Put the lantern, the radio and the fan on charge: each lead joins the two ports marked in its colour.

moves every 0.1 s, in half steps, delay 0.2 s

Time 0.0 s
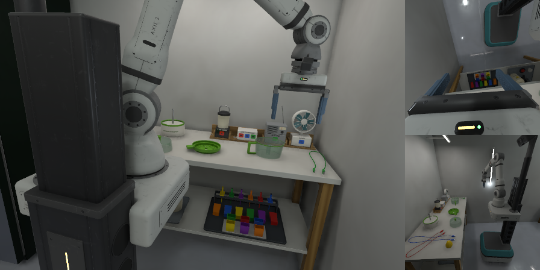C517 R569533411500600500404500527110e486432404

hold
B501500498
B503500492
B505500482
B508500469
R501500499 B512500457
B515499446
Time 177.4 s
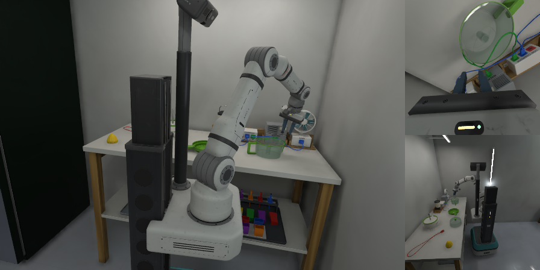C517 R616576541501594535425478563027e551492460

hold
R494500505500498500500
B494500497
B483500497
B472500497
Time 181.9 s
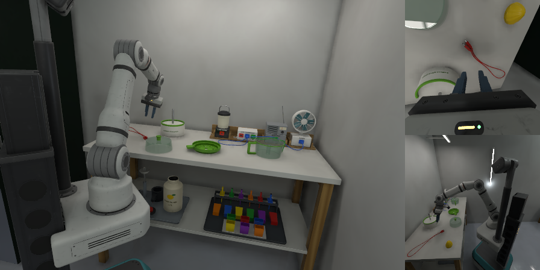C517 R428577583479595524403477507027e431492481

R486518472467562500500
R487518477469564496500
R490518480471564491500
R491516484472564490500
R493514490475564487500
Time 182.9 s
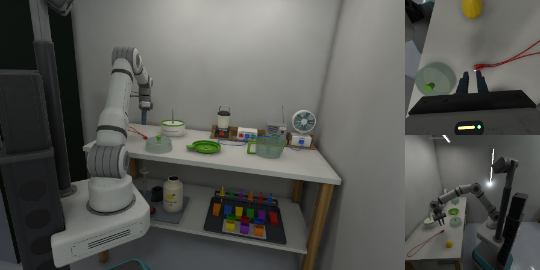C517 R423586573498599488470511595017e425499491

R500512508490564468500
R499510514493562468500
R500512521496560466500
R501514526498560464500
R500518527501560462500
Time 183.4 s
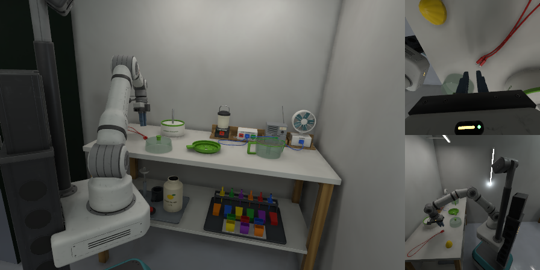C517 R422589574513596474532521592017e421507501

R503524524502554463500
R505532514503540473500
R505538506502526482500
R503526500502512490500
hold
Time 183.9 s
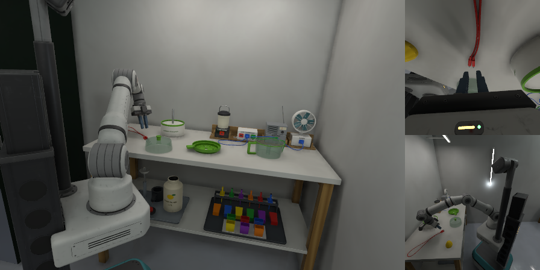C517 R423595580527589463576504564017e417521512

hold
hold
hold
R506514492500502500497
R512528486
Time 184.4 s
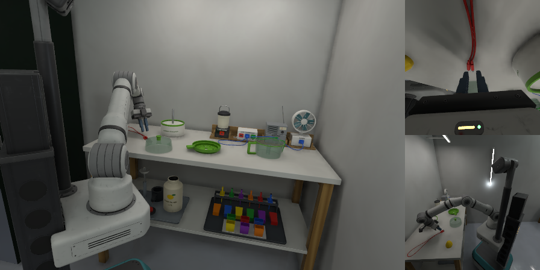C517 R423598580529588462580500560017e416522513

R511528488
R506520495
R501518499501500501500
R501518499
hold
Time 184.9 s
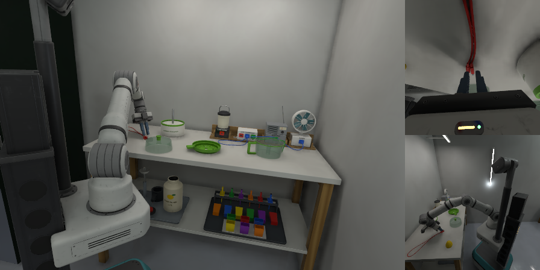C517 R425603578528588462580500560014e417522513

R500504500
R500502500
hold
hold
R500500500
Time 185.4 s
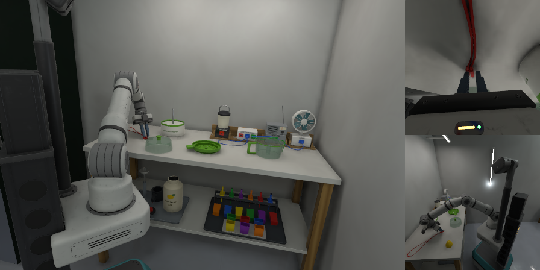C517 R425606578528588462580500560014e417522513

R500498500500500500497
hold
R500498500500500500497
hold
hold
hold
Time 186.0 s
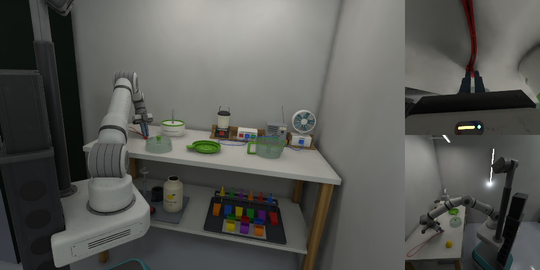C517 R425605578528588462580500560008e417522513

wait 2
R512500511500492500500
R523500520500484500500
R527500521500478500500
R525498518500476500500
R515500511500484500500
hold
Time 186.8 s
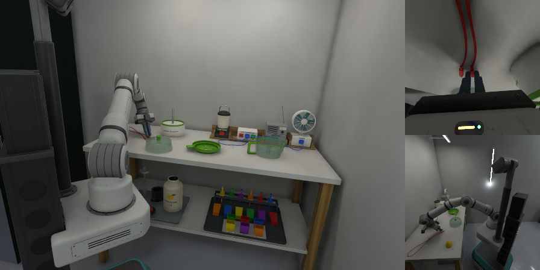C517 R429605581531588465574500567008e418523514

hold
hold
hold
R499498501500500500510
hold
R500500500
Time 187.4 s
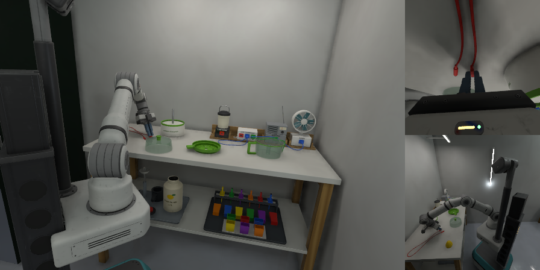C517 R431605583534588467569500572008e418523514

hold
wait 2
R500492500
R499484499501500499500
R495486494504500496500
R488492487509500492500
